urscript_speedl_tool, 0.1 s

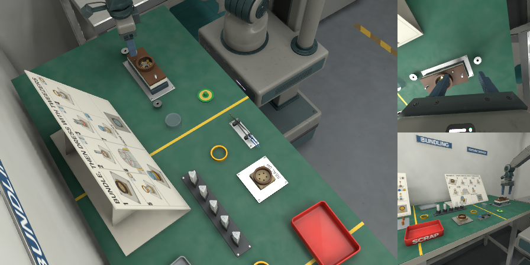R -245 884 825, -1 100 1, -32 -1 95, 69. Camera 980, -4 86 50, 100 5 0

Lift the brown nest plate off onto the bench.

speedl(in_tool([-0.099, -0.147, 0.036, 0.02, -0.01, 1.61]), a=5)
rq_move(94)
